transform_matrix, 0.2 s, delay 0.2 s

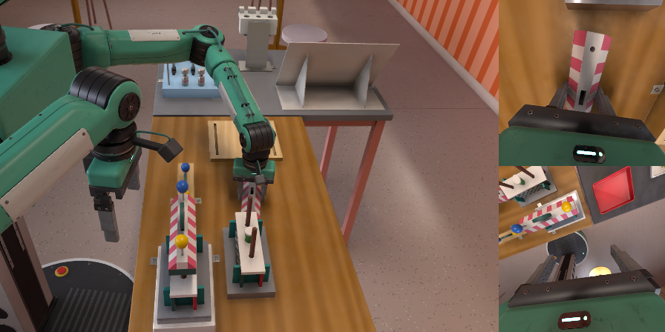R 392 -274 357, 0 0 -100, 0 -100 0, 110. L 597 146 16, 0 1 -100, -100 -2 0, 51. Base. Camera 604 -783 890, -2 77 -63, 99 8 7
right matrix: 1.000 0.000 -0.002 0.392 0.000 -1.000 0.001 -0.274 -0.002 -0.001 -1.000 0.357; gripper: 0.110
left matrix: 0.020 -1.000 0.000 0.597 -1.000 -0.020 0.007 0.146 -0.007 0.000 -1.000 0.016; gripper: 0.051
base: 0.000 0.000 0.000

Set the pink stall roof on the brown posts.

right matrix: 1.000 0.000 -0.002 0.392 0.000 -1.000 0.000 -0.275 -0.002 0.000 -1.000 0.357
left matrix: 0.019 -1.000 -0.001 0.597 -1.000 -0.019 0.007 0.146 -0.007 0.001 -1.000 0.029; gripper: 0.041
